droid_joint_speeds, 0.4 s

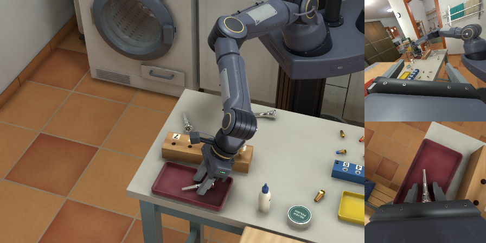R joints -120 -64 -121 50 83 -78 -91, 487 -692 23, -8 -45 -89, -98 18 0, 40. L joints 19 35 14 88 53 89 35, 468 92 286, -18 -98 -7, -89 20 -40, 110. Torso joints 514. Camera 1511 -1075 1252, -70 23 -68, 34 94 -3

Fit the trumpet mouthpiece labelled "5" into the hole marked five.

[0.01, 0.08, 0.05, 0.05, 0.02, -0.06, -0.04, 0.64, 0.00, 0.00, 0.00, 0.00, 0.00, 0.00, 0.00, 0.00, 0.000]
